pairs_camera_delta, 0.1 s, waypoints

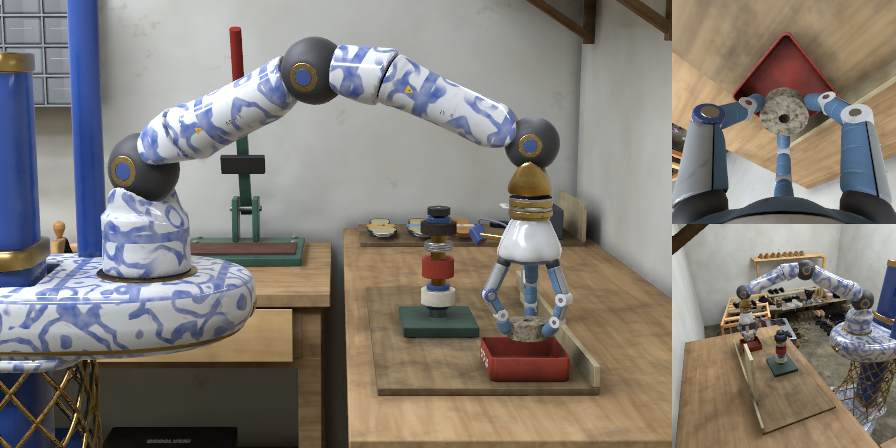R 269 138 1449, 1 99 16, 97 -5 26, 50, tips 0 -33 146, 29 17 146, -29 16 146. Base. Camera 457, 0 -99 -16

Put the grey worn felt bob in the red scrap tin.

position x=+0 y=+18 z=+2 rotation rx=-0.2 ry=+0.0 rz=+0.1 grip=-15 thumb thumb_x=+0 thumb_y=+13 thumb_z=-4 index index_x=-17 index_y=-9 index_z=-6 middle middle_x=+16 middle_y=-9 middle_z=-6 | base forward=+0 left=+0 turn_left=+0.0
